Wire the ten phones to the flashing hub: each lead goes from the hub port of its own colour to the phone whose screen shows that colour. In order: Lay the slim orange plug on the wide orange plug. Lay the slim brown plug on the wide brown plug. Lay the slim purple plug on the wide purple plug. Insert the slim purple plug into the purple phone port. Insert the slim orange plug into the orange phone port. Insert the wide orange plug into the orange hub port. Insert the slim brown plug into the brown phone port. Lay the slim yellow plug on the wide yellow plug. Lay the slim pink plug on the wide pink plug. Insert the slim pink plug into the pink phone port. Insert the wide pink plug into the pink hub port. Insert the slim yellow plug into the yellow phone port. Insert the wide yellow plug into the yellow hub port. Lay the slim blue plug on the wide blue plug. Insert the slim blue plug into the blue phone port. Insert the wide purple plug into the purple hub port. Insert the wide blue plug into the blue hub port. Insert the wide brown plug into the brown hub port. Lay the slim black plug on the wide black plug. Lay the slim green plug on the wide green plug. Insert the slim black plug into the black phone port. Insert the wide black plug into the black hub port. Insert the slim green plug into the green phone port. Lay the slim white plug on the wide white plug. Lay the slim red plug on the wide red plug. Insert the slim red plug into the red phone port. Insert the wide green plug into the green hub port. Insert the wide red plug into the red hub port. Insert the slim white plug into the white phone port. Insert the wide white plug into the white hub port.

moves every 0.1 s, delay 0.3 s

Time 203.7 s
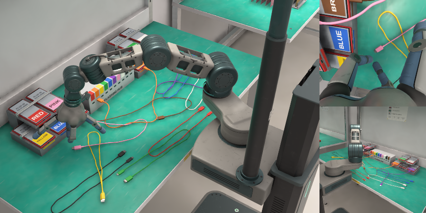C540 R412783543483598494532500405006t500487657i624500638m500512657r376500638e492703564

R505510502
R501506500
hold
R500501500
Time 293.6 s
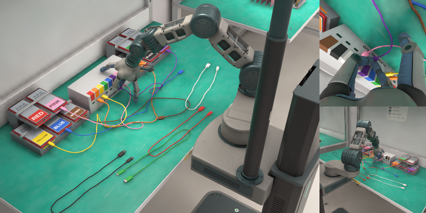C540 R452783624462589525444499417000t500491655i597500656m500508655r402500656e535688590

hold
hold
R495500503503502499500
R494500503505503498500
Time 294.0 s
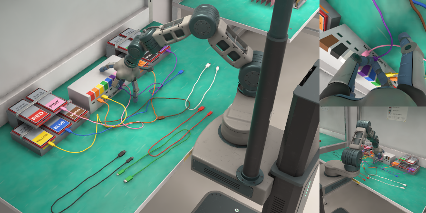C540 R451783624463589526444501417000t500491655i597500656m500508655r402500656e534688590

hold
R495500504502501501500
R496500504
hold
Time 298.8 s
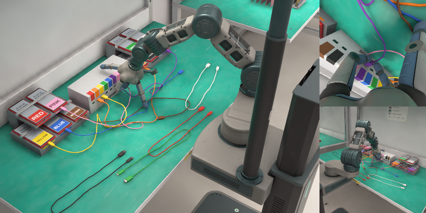C540 R455786622463590525444500417013t500484657i624500638m500516657r376500638e537687589

Rt500513493i497500502m500480489r502500502
Rt500502500i500500499m500498500r500500501
Rt500507496i498500502m500488493r501500501
Rt500516490i496500504m500476483r505500505
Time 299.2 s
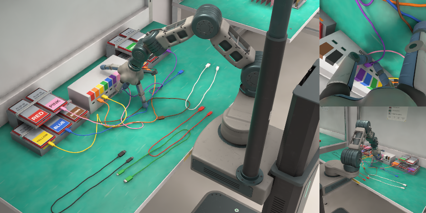C540 R455786621464590525444500417011t500485657i624500638m500515657r376500638e537687589

Rt500520486i493500505m500470477r507500506
Rt500519488i493500505m500472479r507500505
Ri493500505r507500505
Ri493500505m500472479r507500505
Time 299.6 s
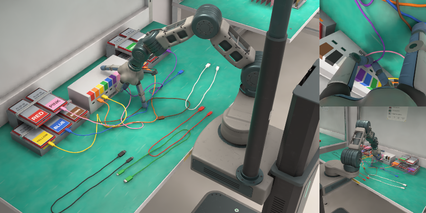C540 R455786621464590524444500417000t500490655i621500641m500509654r379500641e537687589

Ri493500505r507500505
Ri493500505r507500505
Ri493500504r507500504
Ri493500504r507500504
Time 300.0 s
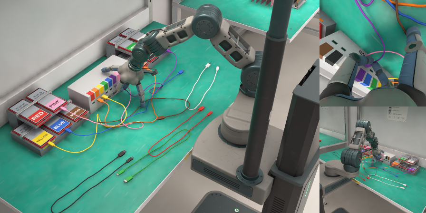C540 R455786621464590524444500417000t500490655i613500647m500509654r387500647e537687589

Ri492500504r508500504
Ri493500504
R498501502i494500503r508500504
R496501503i495500502
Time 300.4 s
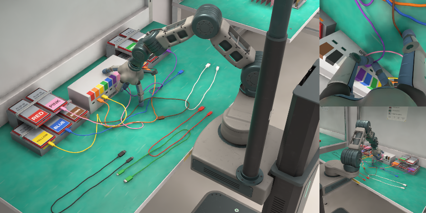C540 R455786621463590525444500417000t500490655i606500651m500509654r393500651e537687589

R495501504
R493501505i498500501
R492501506
R490501507
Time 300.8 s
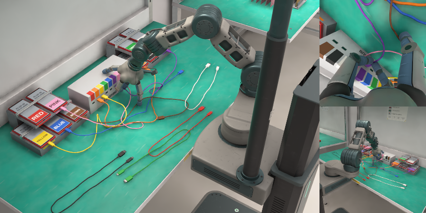C540 R455786622463590525444500417000t500490655i598500655m500509654r395500652e536687589

R489501508
R488501508t500519488
R490501507
hold
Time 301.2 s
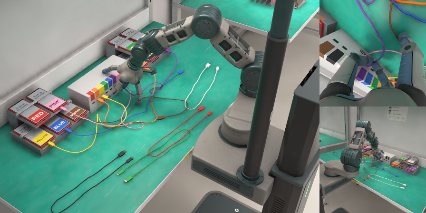C540 R455786622463590525444500417000t500490655i597500656m500509654r396500652e536688590

hold
R493500506t500517489i502500499m500474481r503500502
R494499505t500508496i511500494m500486492r493500496
R496499504t500498501i520500488m500501501r488500493
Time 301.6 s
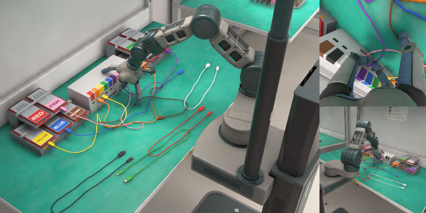C540 R454786622463590525444500417000t500490655i597500656m500509654r396500652e535688590

R498498503t500494503i519500488m500507503r488500492
R499498502t500494503i513500491m500508504r486500489
R501497501t500494503i510500492m500508504r492500493
R503487500r494500495
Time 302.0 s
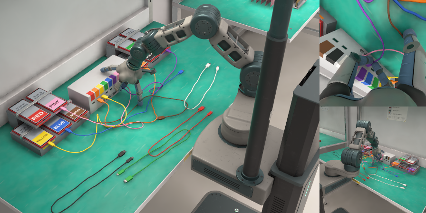C540 R454786622464590524444500417002t500489655i611500648m500510655r387500647e535688590

R506476498499500498500t500489502m500507500
R511470493494500492500t500491500e509490500
R514472490490501485500t500496499
R513479491489501484500t500500499
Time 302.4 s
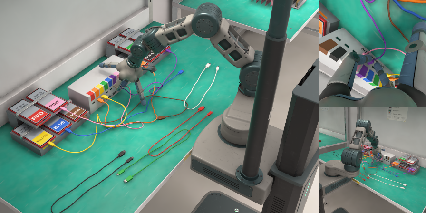C540 R454783622463590524444500417014t500484658i623500640m500517659r377500639e537686589

R509488493491500487500
R506495496495500492500
hold
hold
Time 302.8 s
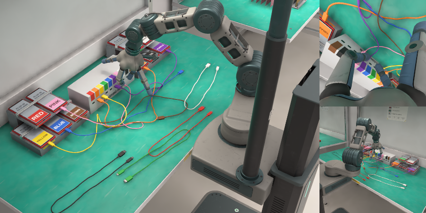C540 R460772618481597513444500417027t500477658i624500638m500523658r376500638e538683590

hold
hold
hold
R508501508500506500500t500510500m500494500
R518502517500514500500
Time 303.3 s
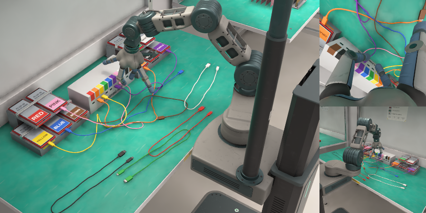C540 R462771618486598510444500417027t500477658i624500638m500523658r376500638e536683591

R529503526500521500500t500506500m500494500
R536503532500526500500t500503500m500494500
R539503536500529501500t500507497i499500501m500490495r501500501
R541504537500531500500t500501500i500500499m500497500r500500499e519501509
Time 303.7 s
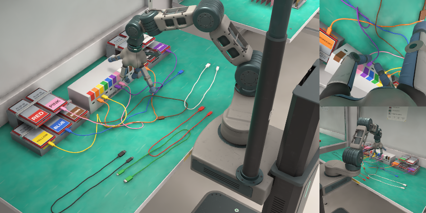C540 R467772623487598512433500426013t500485658i624500638m500518658r376500638e538682592

R542504538500531500500r500500499e516504510
R541504538500531500500i501500499m500502502r499500499
R541505538500531500500
R541505538500530499500
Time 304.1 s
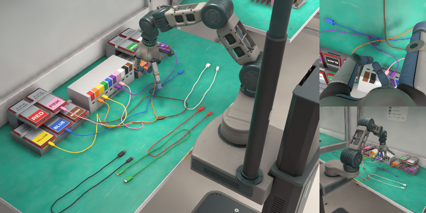C540 R483773638493598516408500461003t500489657i623500639m500511656r377500638e546681595

R541504538500530499500
R540504538501531500500
R541504538501531500500e510510517
R540504536500530500500
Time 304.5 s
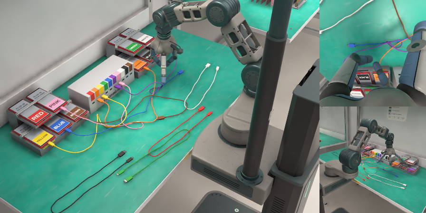C540 R501775655501598517400500506006t500487658i624500638m500513658r375500637e551683601

R533503530500524499500
R523502522501517499500
R514501513501511500500
R508500508501506500500
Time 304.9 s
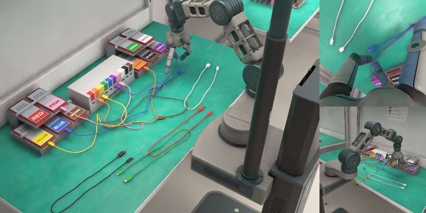C540 R518777671508598515413500549006t500487658i624500638m500513658r375500638e555686609

R504500504500503500500
hold
R500500500
hold
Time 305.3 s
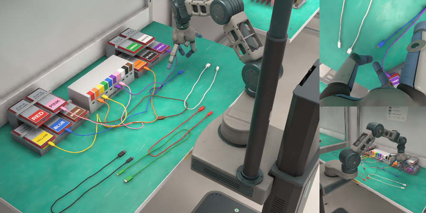C540 R524777676511598515421500561006t500487658i624500638m500513658r375500638e556688613

hold
R494509492500501499500
R489519484
R487530483501501500500
R491534487501501500500
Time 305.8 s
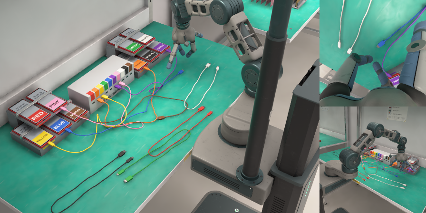C540 R524777676511598514421500562006t500487658i624500638m500513658r375500638e556688613

R496530493
R498520497
R500511499e499507502
R500506500e500505501
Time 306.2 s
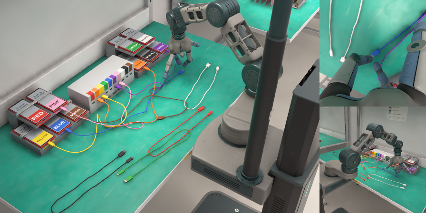C540 R520789670512598515422500563006t500487658i624500638m500513658r375500638e552691612

R500503500e501503500
R500502500500500500500i499500501
hold
hold
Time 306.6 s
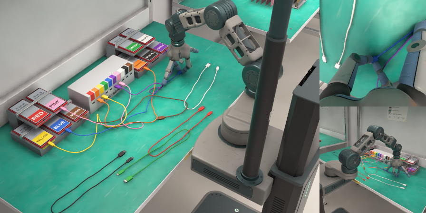C540 R519795670512598515422500563006t500487658i625500637m500513658r375500638e551693613

Rm500495500
hold
Rm500495500
Rm500494500
Rm500493499
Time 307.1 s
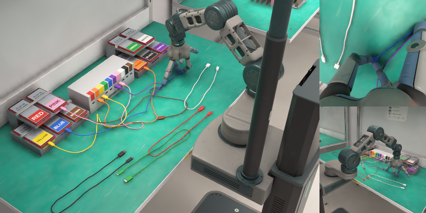C540 R519795670511598514422500563005t500487658i625500637m500512658r375500638e552694613

Rm500493499
Rt500508496i498500501m500488493r502500501
Rt500520488i495500504m500470478r506500505
Rt500528480i493500506m500459462r507500506
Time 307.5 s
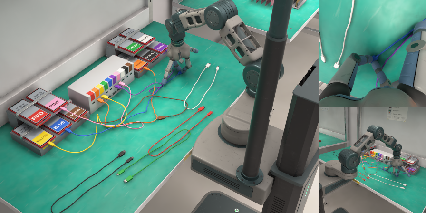C540 R519794670511598515422499563003t500487658i624500638m500508659r375500638e551694613

Rt500530478m500457458r507500505
Ri493500505r507500505
Ri493500505r507500505
Ri493500505r507500505
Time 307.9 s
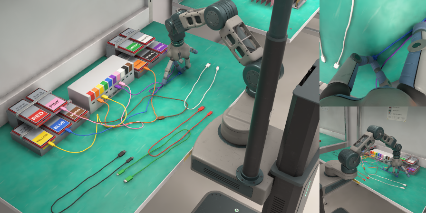C540 R519794670511598515422499563000t500489657i622500639m500505657r380500641e551694613

Ri493500505r507500504
Rr507500504
R503501500i493500505r506500504
R503489500
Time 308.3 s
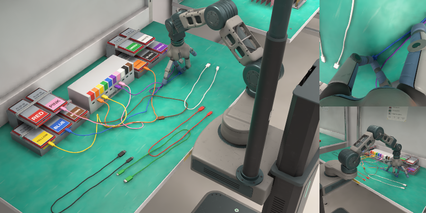C540 R519794669511598515422499563000t500489657i620500641m500505657r388500648e552694613

R502474500i493500505r504500503
R496458498500497499500t500528480i494500504m500459462r506500503
R488451493500493499500t500524484i494500504m500465470r508500504
R473461482500483500500t500526482m500461466r505500503
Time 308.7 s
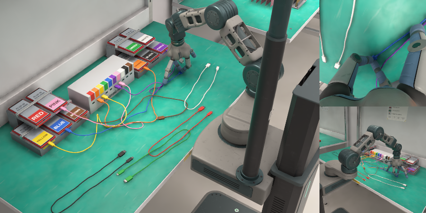C540 R519793670511598514422500563000t500489657i616500644m500505658r396500652e552693613

R458477471500473500500t500529479i496500503m500458460
R449489466500468499500t500530478i496500503m500457458e485497482
R447493466500467499500i496500503
R448495466500466500500i495500503r499500499
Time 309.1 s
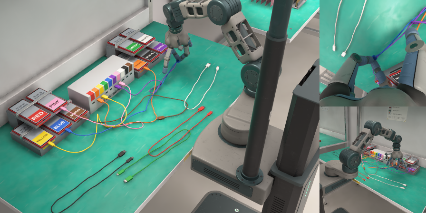C540 R514775666509598516415500553000t500489657i610500648m500505658r403500656e553685607

R447494466500466501500i495500503
R447494465499467500500i494500503
R447494465499467500500
R447495466500467500500i495500503r501500500
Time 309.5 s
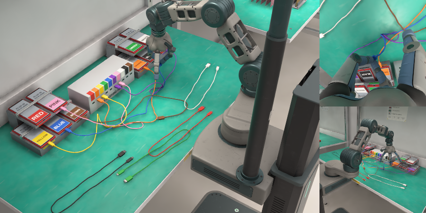C540 R495771653503598519401500513000t500489657i606500651m500505658r403500657e546683600

R447494466500467501500e475507493
R448494466500467501500e473509494
R449495469500468501500e473510495
R454498478500474500500
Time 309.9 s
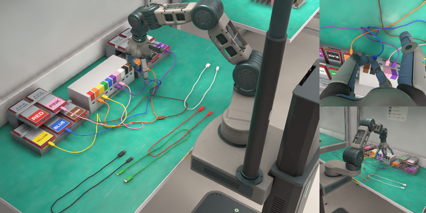C540 R469769636493598517409501458000t500489657i599500655m500505658r402500656e536683596

R462502489500482500500
R473504499499491501500
R483504505500497501500
R491503506
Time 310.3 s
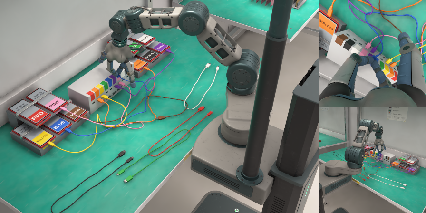C540 R448767623486598512437501423000t500489657i597500656m500505658r403500656e524688594

R495502503t500526482i499500500m500461466r501500501
R498501502t500521487i496500502m500468475r505500502
Rt500516491i496500502m500475482
Rt500515492i498500501m500477484r501500501
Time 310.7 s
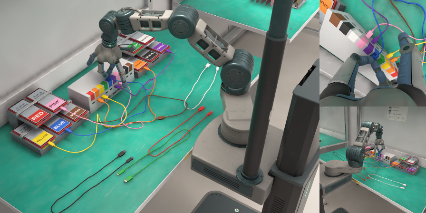C540 R439768623485598510444500417000t500489657i597500656m500505658r403500656e516691595

Ri501500499r498500499
R500500500
R499504499i503500499r498500499
R499508499500500501500
